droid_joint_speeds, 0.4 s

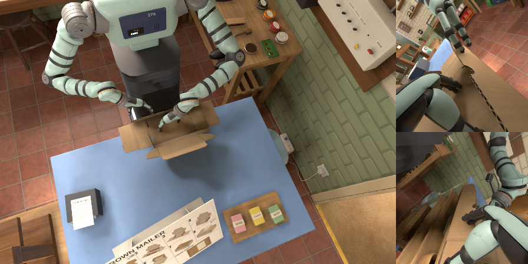R joints 9 43 -28 134 71 -77 -7, 327 -123 909, 26 4 -96, 22 97 10, 81, tips 12 -11 103, 18 89 104, 1 93 104. L joints 55 35 -67 99 80 -56 -4, 419 -8 873, 11 0 -99, -8 100 -1, 81, tips 14 6 102, 18 -89 104, 4 -90 105. Torso joints 307. Base. Camera 869 -131 2031, -30 19 -93, 35 93 8

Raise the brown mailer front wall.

[-0.48, 0.23, 0.15, 0.13, -0.15, 0.50, -0.63, 0.00, 0.000, 0.000, 0.000, 0.000, 0.000, 0.000, 0.005, -0.005, 0.002, 0.00, 0.00, 0.00, -0.01, 0.00, 0.00, -0.01, 0.16, -0.003, -0.001, -0.001, 0.000, 0.000, 0.000, 0.002, 0.001, 0.001, 0.000, 0.000, 0.000, 0.000]
